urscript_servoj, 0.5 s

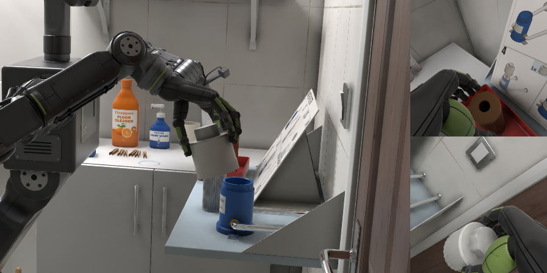R joints 142 94 -108 129 -101 73 -160, 406 -372 250, 32 -14 -94, 93 25 28, 70, tips 16 6 125, 21 92 125, 5 91 125, -13 85 122, -27 86 109. L joints 125 72 -122 132 58 -90 131, 438 340 130, 32 -15 -94, -42 -91 0, 74, tips 15 -3 125, 22 -93 126, 4 -91 126, -13 -86 122, -28 -89 109. Torso joints 449. Base. Camera 438 -1524 498, -3 98 -20, 100 4 5
servoj([2.4789, 1.6464, -1.8901, 2.2536, -1.7681, 1.2661, -2.7959]) # right
rq_move(68) # right
set_thumb([0.016, 0.006, 0.125]) # right
set_index([0.021, 0.092, 0.125]) # right
set_middle([0.005, 0.091, 0.125]) # right
set_ring([-0.013, 0.085, 0.122]) # right
set_little([-0.027, 0.086, 0.109]) # right
servoj([2.1879, 1.2494, -2.1219, 2.2988, 1.0168, -1.5750, 2.2787]) # left
rq_move(58) # left
set_thumb([0.015, -0.003, 0.125]) # left
set_index([0.022, -0.093, 0.126]) # left
set_middle([0.004, -0.091, 0.126]) # left
set_ring([-0.013, -0.086, 0.122]) # left
set_little([-0.028, -0.089, 0.109]) # left
set_torso([0.449])
set_base([0.000, 0.000, 0.0000])

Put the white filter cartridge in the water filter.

servoj([2.4804, 1.6441, -1.8886, 2.2503, -1.7651, 1.2676, -2.7971]) # right
rq_move(108) # right
set_thumb([0.017, 0.048, 0.116]) # right
set_index([0.019, 0.064, 0.123]) # right
set_middle([0.006, 0.076, 0.124]) # right
servoj([2.3337, 1.2017, -2.0608, 2.3366, 1.2031, -1.6827, 2.2716]) # left
rq_move(44) # left
set_thumb([0.015, 0.001, 0.125]) # left
set_index([0.021, -0.094, 0.126]) # left
set_middle([0.004, -0.093, 0.126]) # left
set_ring([-0.013, -0.094, 0.121]) # left
set_little([-0.028, -0.095, 0.107]) # left
set_torso([0.448])
set_base([0.000, 0.000, 0.0001])
